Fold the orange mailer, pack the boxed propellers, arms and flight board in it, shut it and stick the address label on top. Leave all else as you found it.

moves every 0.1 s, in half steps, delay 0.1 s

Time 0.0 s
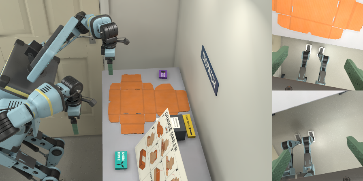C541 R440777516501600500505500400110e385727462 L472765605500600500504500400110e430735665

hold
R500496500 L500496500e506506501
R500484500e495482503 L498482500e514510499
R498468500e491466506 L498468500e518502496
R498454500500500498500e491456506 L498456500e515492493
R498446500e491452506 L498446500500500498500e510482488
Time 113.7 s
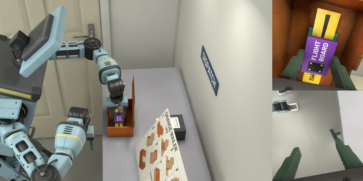C541 R446804501500600500600500509068e427759427 L482825573505600500400505495051e444761641

hold
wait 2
R500500500500500500496 L500500500500500500510
hold
hold
R500500500500500500496
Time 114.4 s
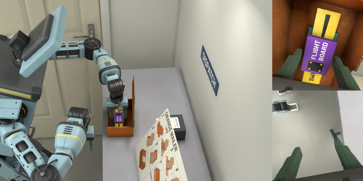C541 R446804501500600500600500509059e427759427 L482825573505600500400505495061e444761641

R515500509504500500500 L500482500e500482500
R544500524512502501500 L500450500
R569498538520502502500 L501428512
R582498545526502502500 L499428534498500500500
R590498550528502500500 L499442560494500501500
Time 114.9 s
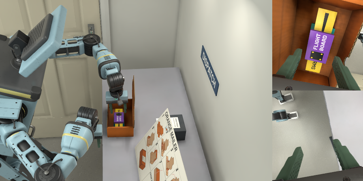C541 R462804509498599517600501507060e431761430 L482810578505600499400505495061e443754645

R592498550528502500500 L495466584490500503500
R594494550528502500500 L495482598490500503500e456496590
R592492548528504500500e531510535 L495488602490500503500e450496586
R595488540528504500500 L493488600490500503500
R598480531526502500500 L493486600490500503500
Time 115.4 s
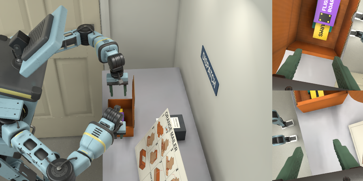C541 R485802521498592540600500505060e440765440 L481805602503599490400503495061e431753668

R591482534524500500500 L501484598490500503500
R582482547522500500500 L516478594488500503500
R555490557516500499500 L538470572488500503500
R522502564e524502544 L567462540488500501500e515486485
R503508553502502498500e515498529 L577462495490500499500e540482457
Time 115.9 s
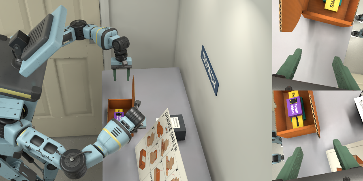C541 R503799535497584554600500506060e448767454 L489798623501597478400500495061e424752676

R500504524 L566474454494500499500e551488442
L545490428496500500500e547496442
L521502424e536500453
L507504444
L500506476
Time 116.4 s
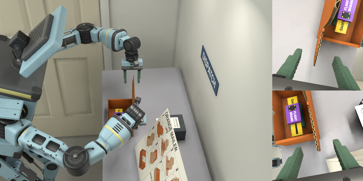C541 R503799538498584554600500505060e449767456 L499795607500597474400499495061e434751663

L501500494
hold
hold
hold
R500500500500500500460 L500500500500500500460
R500500500500500500460 L500500502500500500460
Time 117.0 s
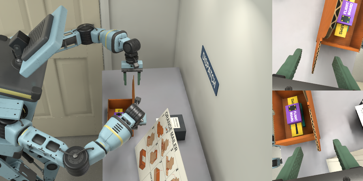C541 R503799538498584554600500505059e449767456 L499795607501597474400500495057e435751663

R500500500500500500460 L500500500500500500460
R500500500500500500460 L500500500500500500460
R500500500500500500470 L500500500500500500472
hold
hold
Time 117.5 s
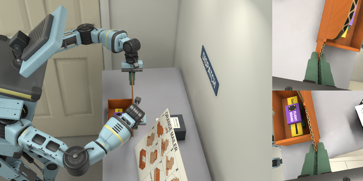C541 R503799538498584554600500505002e449767455 L499795607501597474400500495002e434751663

hold
R498500500500504500500 L498500500500496500500
R492498503500524500500 L494500499500476500500
R484498505500546500500 L488500499500454500500
R475498508500558498500 L482500494500442498500
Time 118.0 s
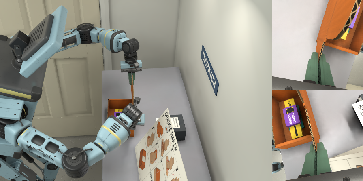C541 R501799538508584554599500486002e447767451 L498795607506597475403500477002e433751666

R473500510500562496500 L481500492500438496500e480490526
R471502513503564494500e487512485 L479500488499436494500e480486522
R473502516503566492500e493540505 L479502486499434492500
R474504520503568492500e504544522 L479502482497432490500
R474506524505570490500 L479506482495428490500
